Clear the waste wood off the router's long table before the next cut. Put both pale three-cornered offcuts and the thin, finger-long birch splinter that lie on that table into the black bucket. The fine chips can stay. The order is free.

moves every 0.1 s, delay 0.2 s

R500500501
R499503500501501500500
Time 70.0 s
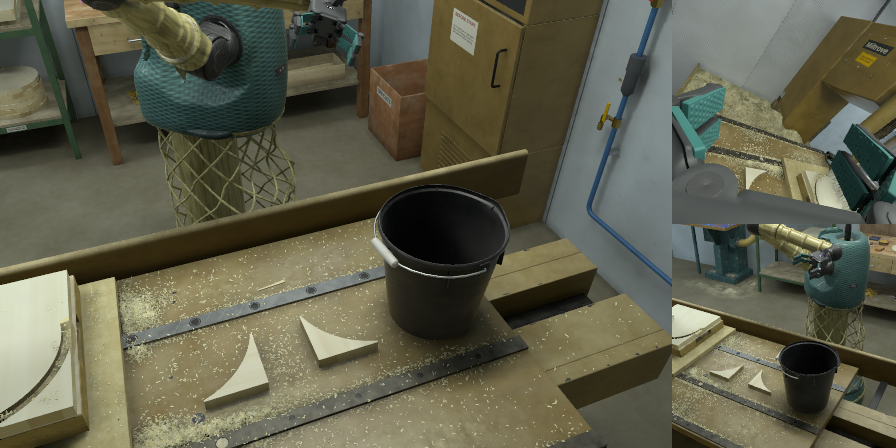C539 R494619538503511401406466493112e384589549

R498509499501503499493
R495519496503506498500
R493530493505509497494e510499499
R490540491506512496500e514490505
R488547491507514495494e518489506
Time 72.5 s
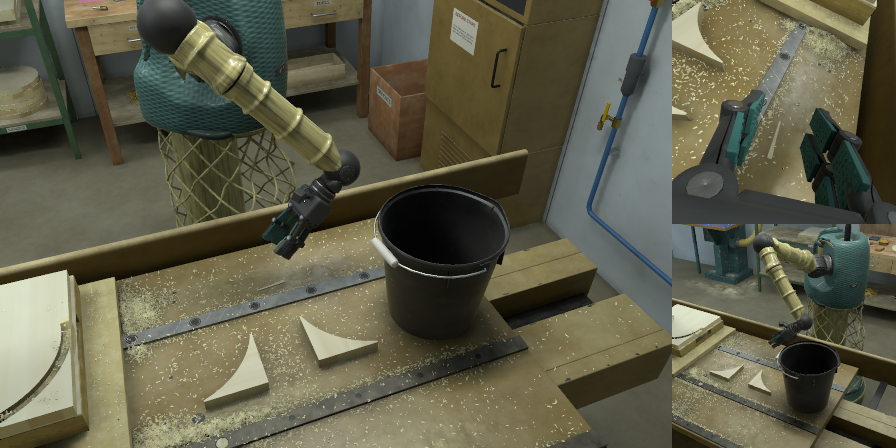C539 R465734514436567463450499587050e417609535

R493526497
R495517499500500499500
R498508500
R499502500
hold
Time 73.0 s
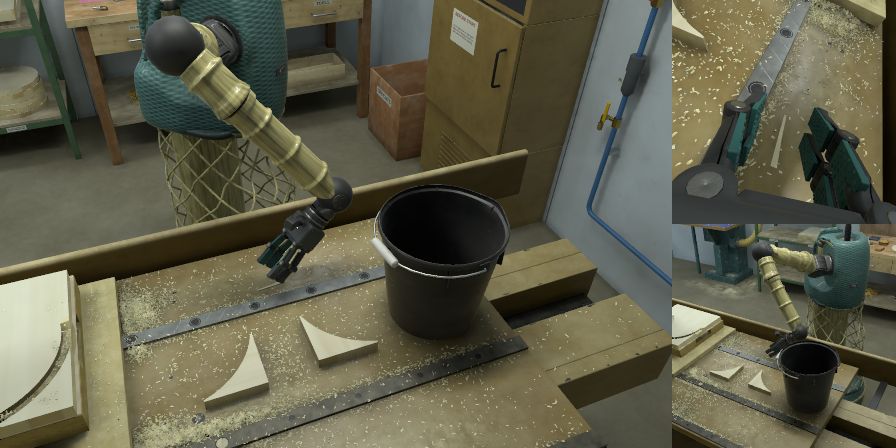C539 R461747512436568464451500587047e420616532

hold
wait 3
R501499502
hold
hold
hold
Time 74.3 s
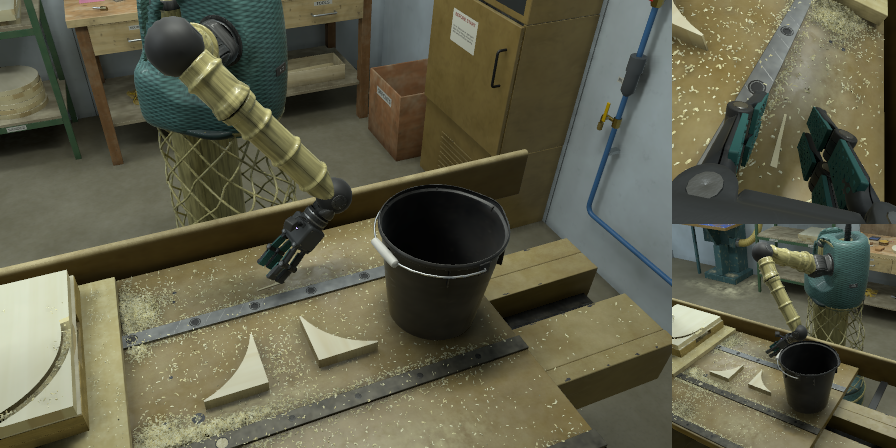C539 R461748512436568464451500587041e420617532

R499504501
R499504501500501500497e499505497
R499504502
R498505501500500500496
R499504501
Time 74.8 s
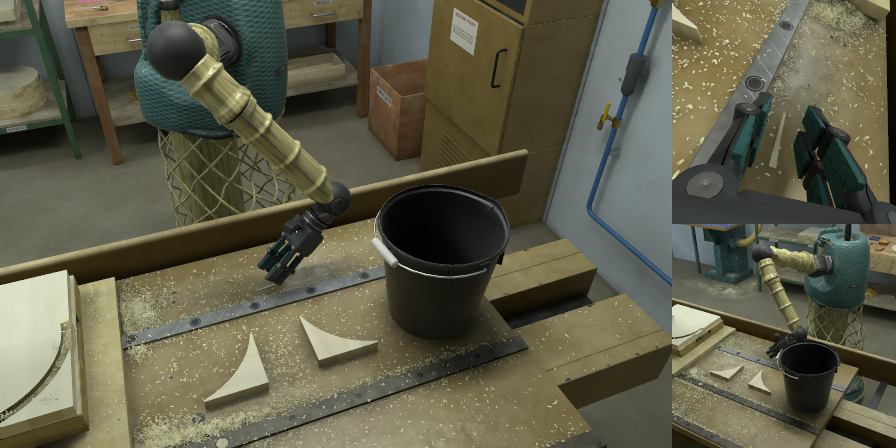C539 R461751513436568465452500588035e420619531

R499504502
R499504502499500500497
R499504501
R500504501
R500504501
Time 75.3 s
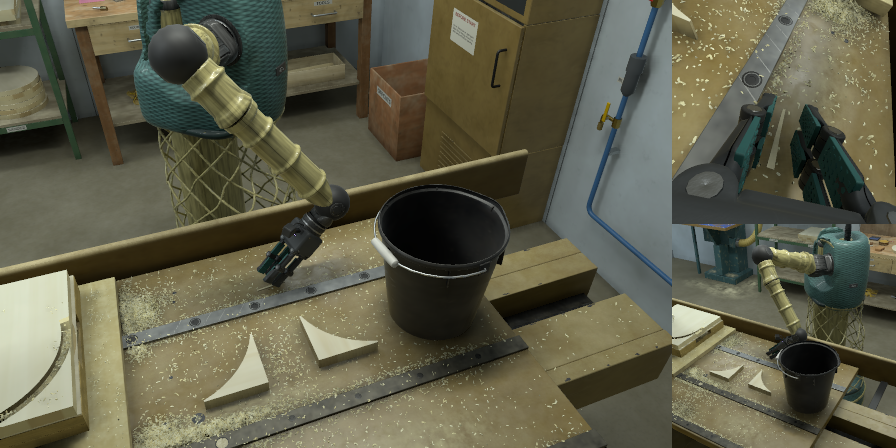C539 R460753513436568464452500587028e421620531

R500503501
R500503501
R500503500
R500502500
R500502501
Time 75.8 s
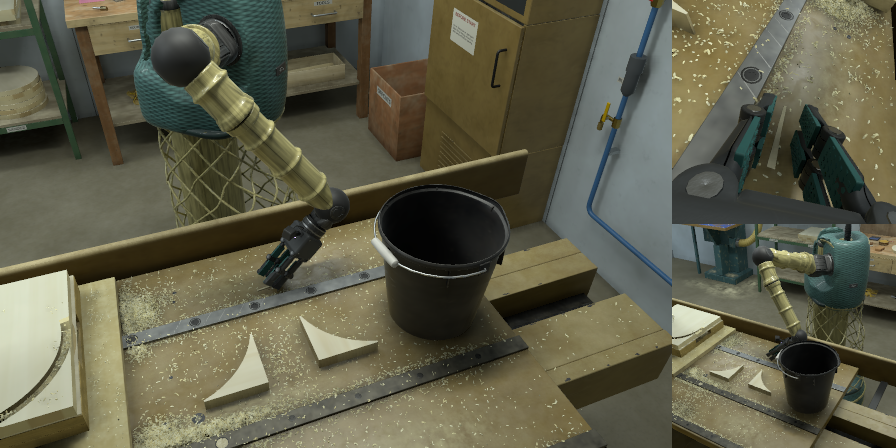C539 R460756513436568464451500587028e422621530

R500499501
hold
hold
hold
hold
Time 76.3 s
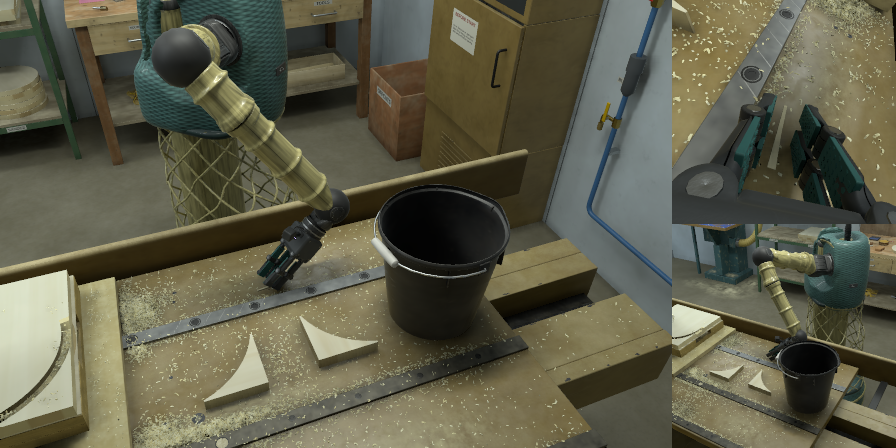C539 R460756513436568464451500587028e422621530

hold
R500500501
R500500501500500500472
hold
hold
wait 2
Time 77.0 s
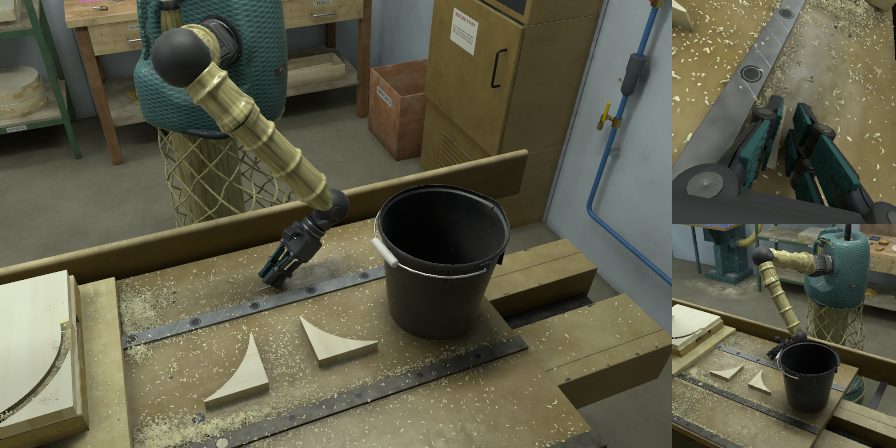C539 R460756513436568464451500587006e423621530

hold
R502496500
R504490500
R507480499500499500500
R510472499500497500500
R516464498500493500500
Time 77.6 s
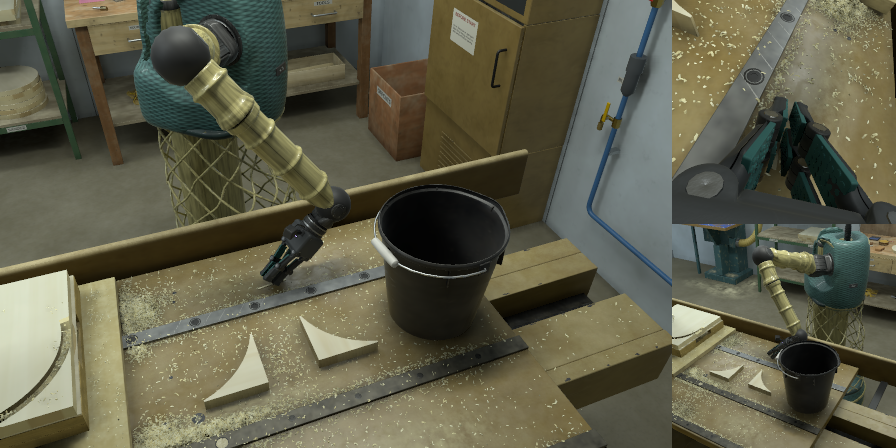C539 R461752513436568464451500587006e422619531

R520459497500490500500
R524456496500486501500
R526455495499483501500
R527454494499482500500e492475513
R528454494499481500500e489476513
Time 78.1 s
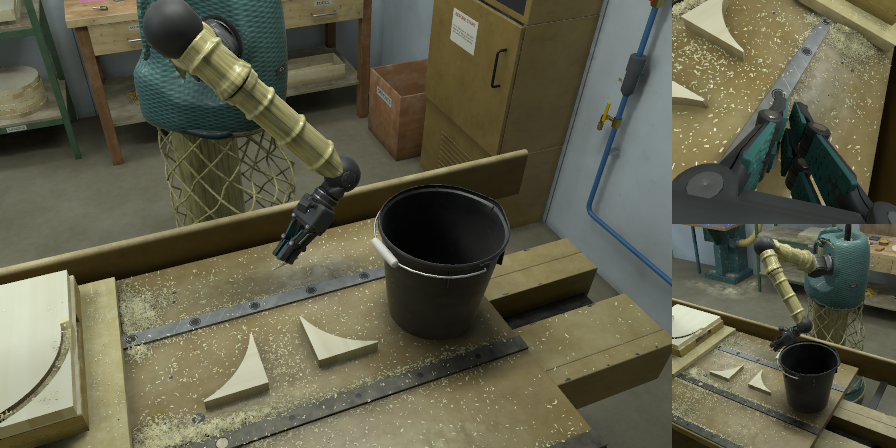C539 R473730511445568451434500575006e419605537

R528455495500481500500e490477514
R528455495499482501500e489478514
R529455495499482501500e488480513
R529456495499481500500
R530458494499481500500
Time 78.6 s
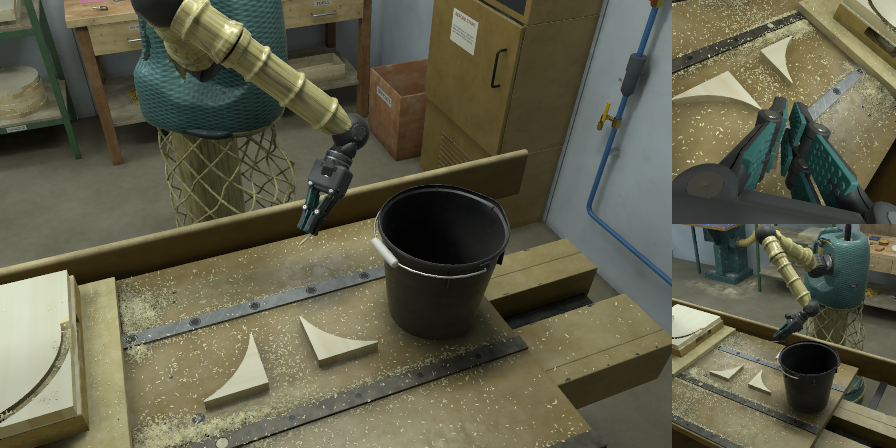C539 R488706508465568435412500548006e413593544

R531460494499481500500
R533464494500482500500
R535468494500482499500
R535475494501481499500
R535479495502481500500
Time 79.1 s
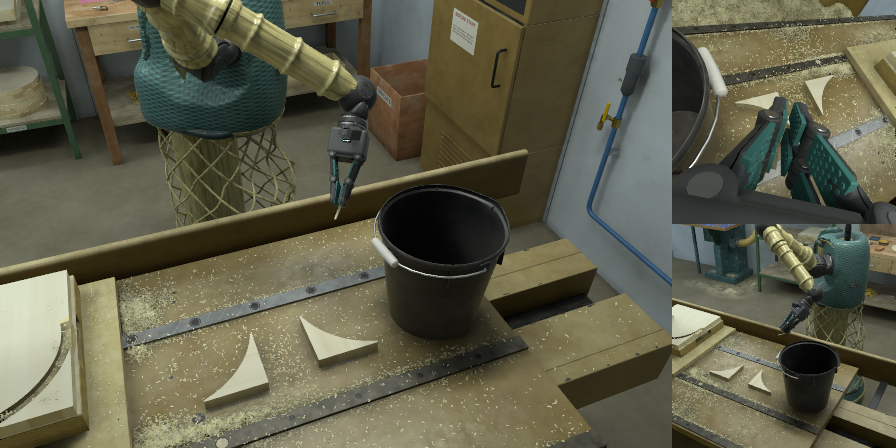C539 R505686505489568427401500515006e407587549

R534484495504482500500
R534488495505482499500
R535492495506482499500
R535495495506482500500
R537498495506482501500
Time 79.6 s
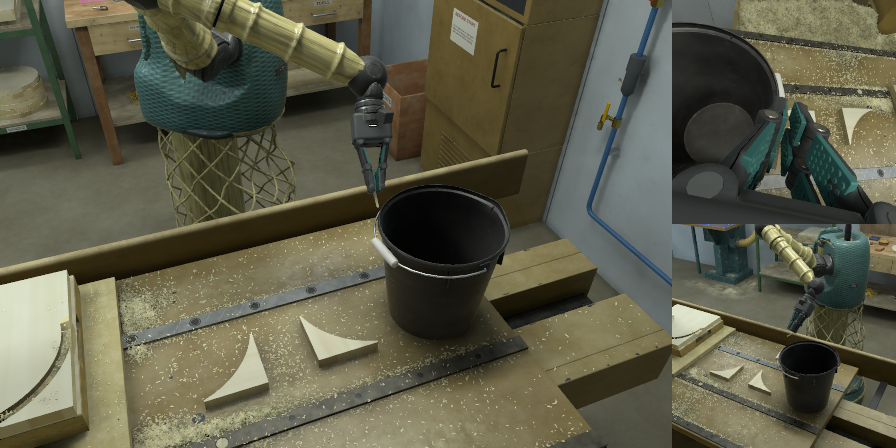C539 R524678502512573433402500482006e406589547

R538501495506482502500
R538503495506483502500
R539504494506483502500
R539504494506482502500
R538504495506482502500
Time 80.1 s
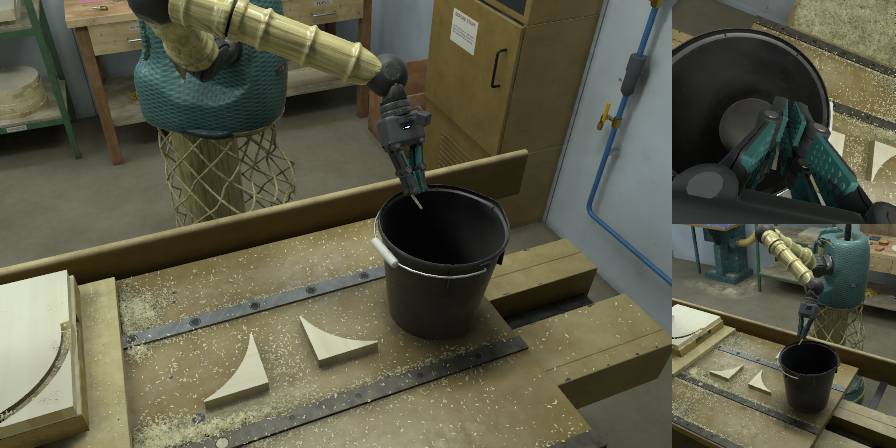C539 R542677500527580446411499455006e412594544

R535504495505484503500
R530504496504487503500
R521503498503491502500
R512502499502494500500
R505500500
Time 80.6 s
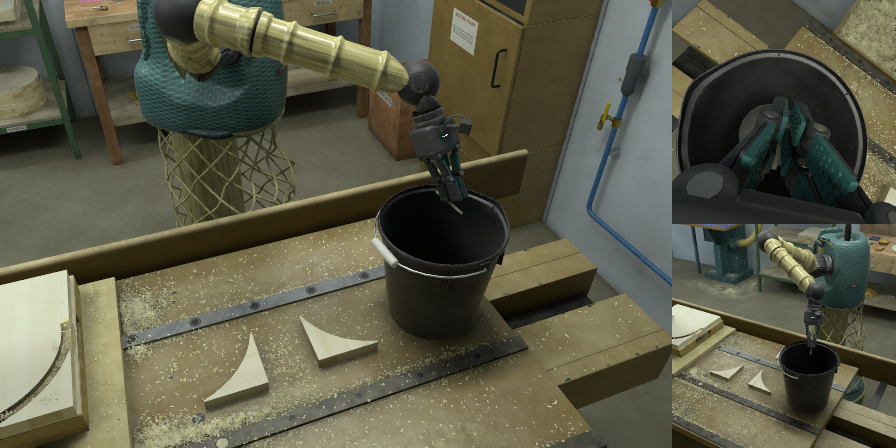C539 R562679497535586464428500430006e426604540

R501500501500499500500
hold
hold
R501505501501500501500
R501513502502500502500
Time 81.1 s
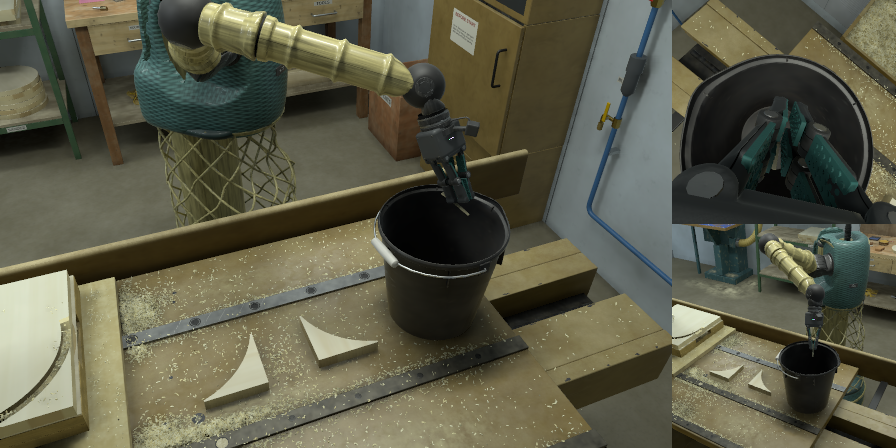C539 R563680497536587465430500428006e426605539

R502525503505500504500
R502535505507501507500
R502544505508501509500
R502549506509500509500
R502551506509500509500
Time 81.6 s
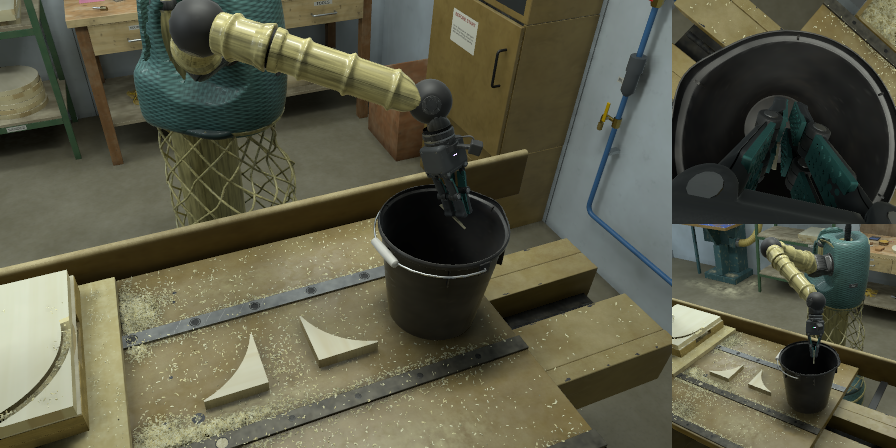C539 R564695499527593474430500429006e434611538

R501550506508500508500
R500550506507500506500
R499548506505500504500
R498547504503500503500
R498546504502500502500
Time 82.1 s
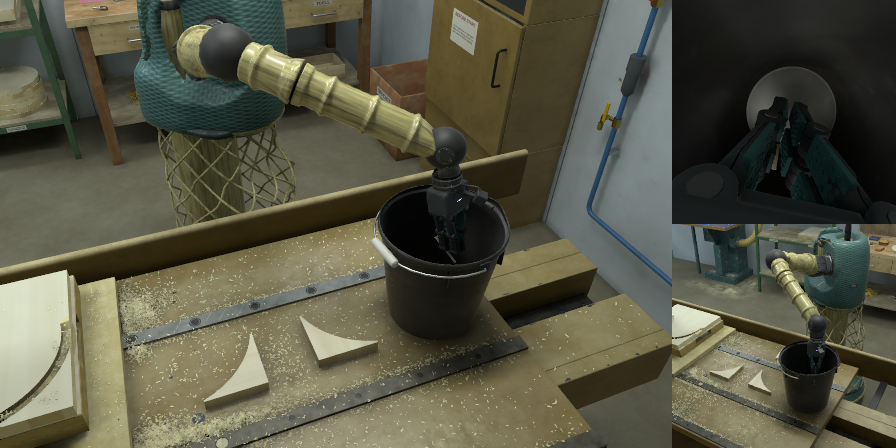C539 R564722501514598487430500429006e446624536

R498543503502500501500
R498538503502500501500
R498530502501500501500
R499522502
R500513502
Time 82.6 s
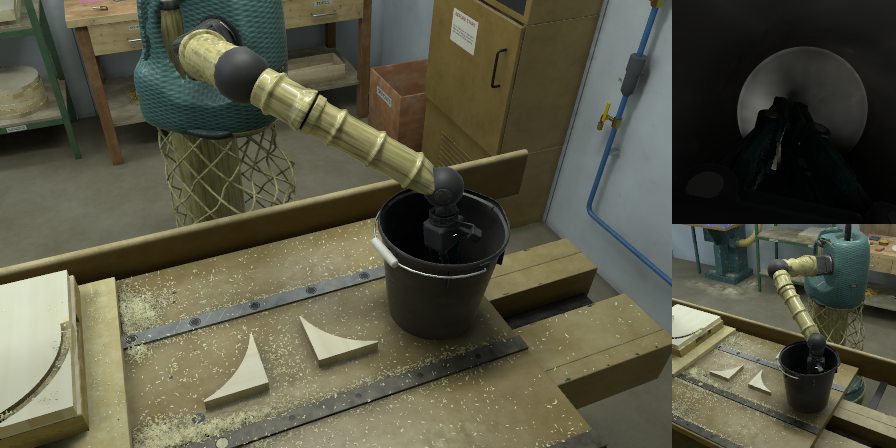C539 R563744503510599491430501429006e452634535

R500507501500500500524
R500502501
hold
R500499501
hold
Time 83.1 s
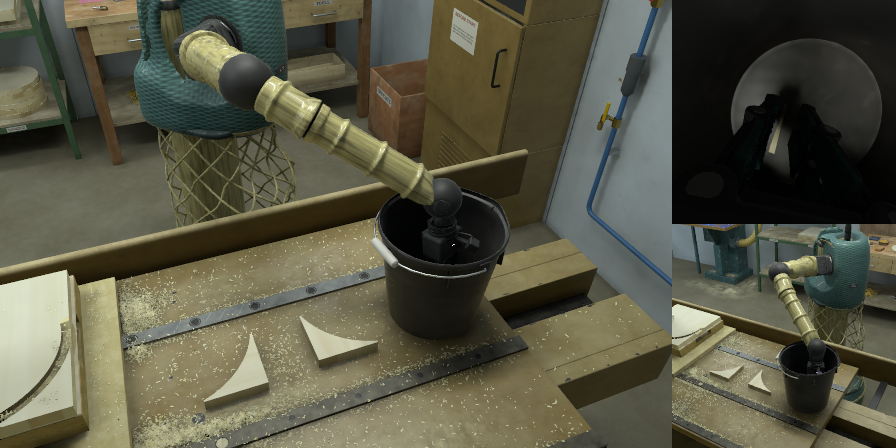C539 R563748503510599491430500429030e453636535

hold
hold
R500493500
R500486500499500499500
R501473500498500498500
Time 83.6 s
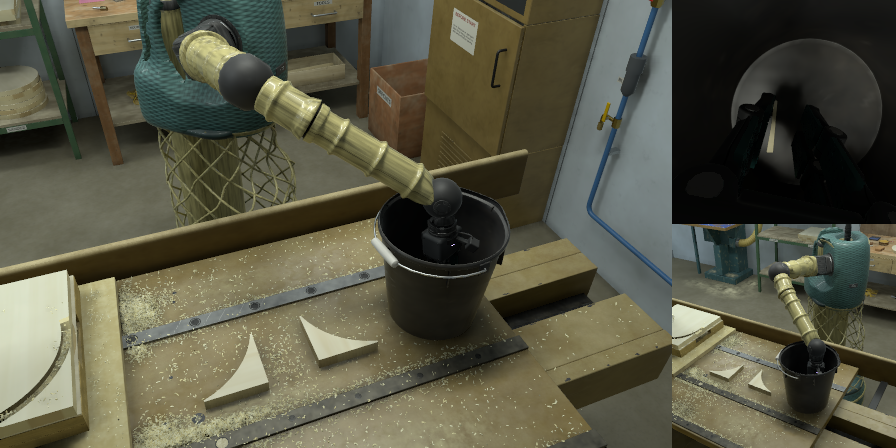C539 R563748503510599491430500429030e453636535

R500463500498500498500
R501453500498500498500e488475504
R501448499497500498500
R502444499497500498500
R501444499497500497500
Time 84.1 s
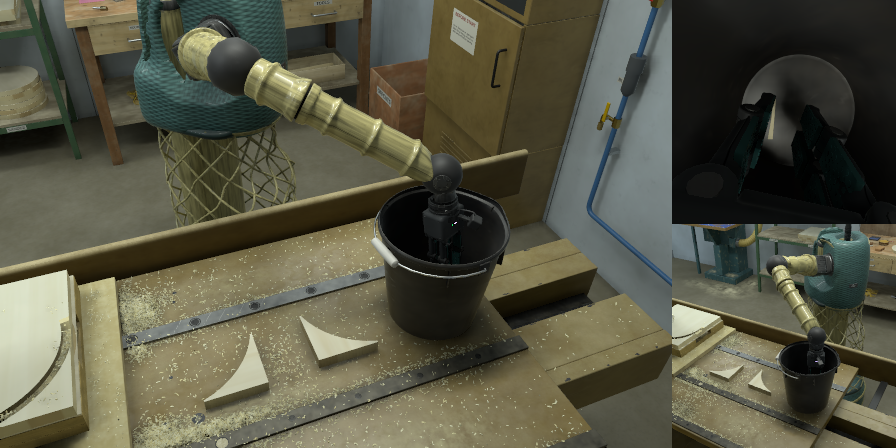C539 R564727502514598487430501429030e447625536

R501445500496500496500
R500445500494500495500
R496445500493500494500
R491447498492500492504
R483452493491499491500
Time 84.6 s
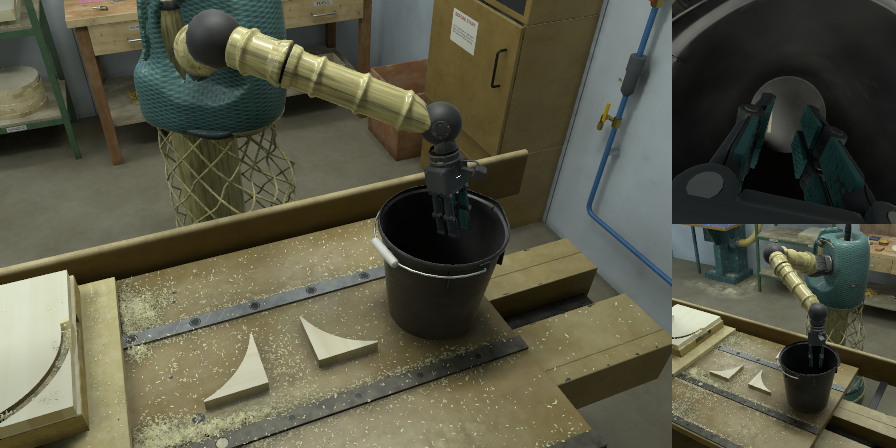C539 R563697501523595478430500429030e436612538

R476459487490498491512
R468470482491497491500
R462480478492496491510
R457491474493495492500
R455500473493495493509
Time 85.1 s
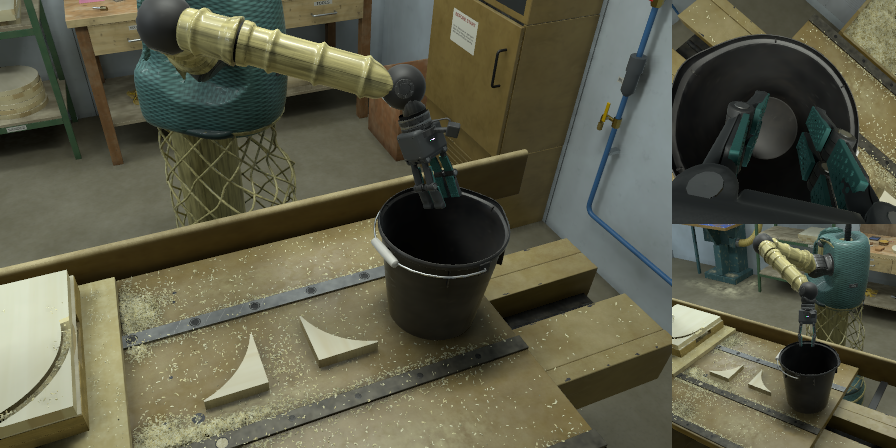C539 R549678493540585465433501426053e409608535

R454506473494495494500
R455509473495496495507e443539491
R456511473495496495500e446546492
R458512475495496495509
R465512480497497496500
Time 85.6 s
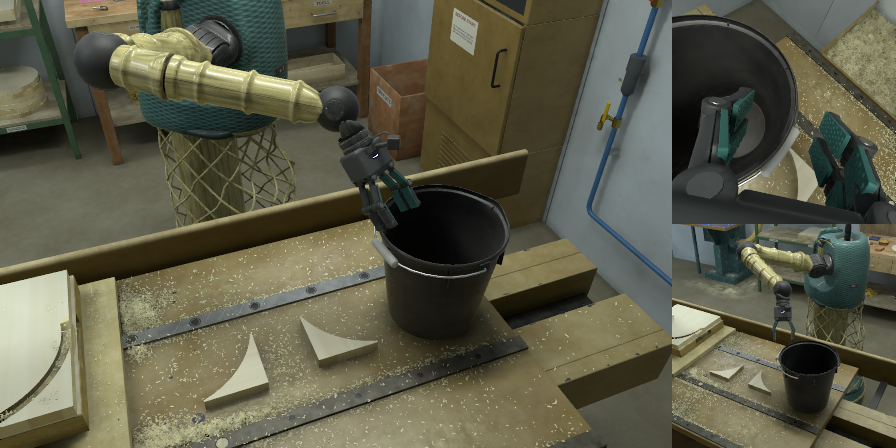C539 R525681478553575461440500420069e378628528

R473511485497498496500
R478510488497498497500e474562498
R479512490497497497511
R479514491497496497500
R478517491498496497500e484571507
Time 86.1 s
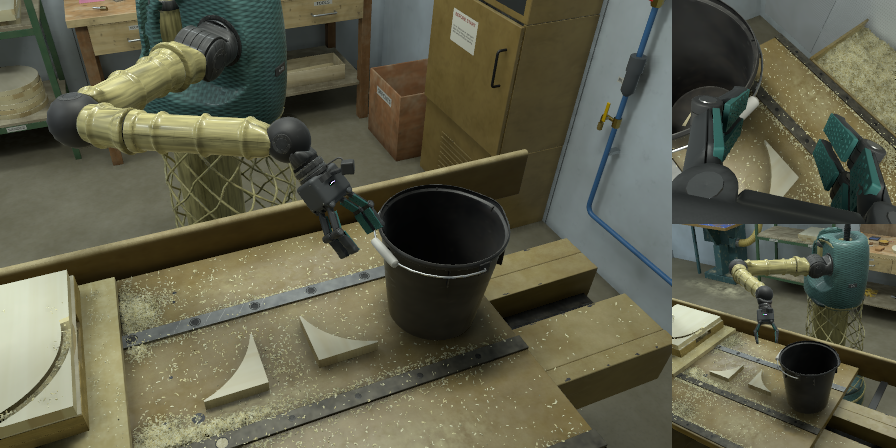C539 R510688468561568460445501416089e361662526

R476520490498496497512e485557510
R474528491498494498500e483555514
R475536493498492498510
R480543496499491499500
R485545499499492500503
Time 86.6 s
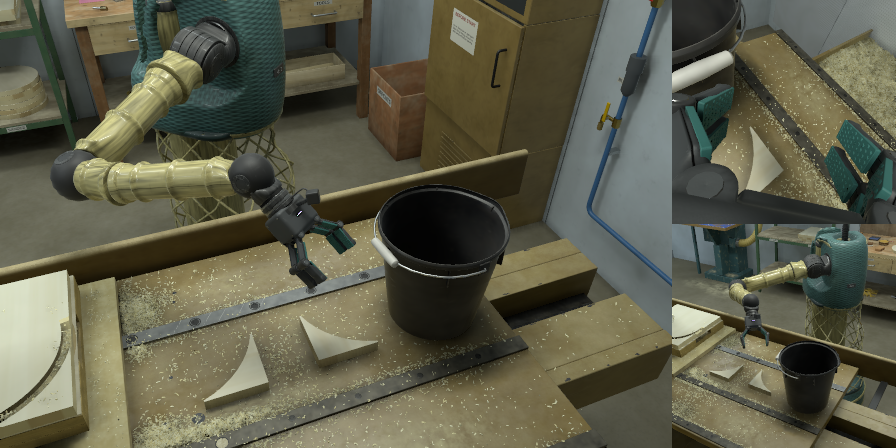C539 R498700461568564465453501412104e354689530

R490546502499495501500
R494544504500497500500e492519510
R496542505e490506507
R497541505e488490503
R498538505499500501500e492480498
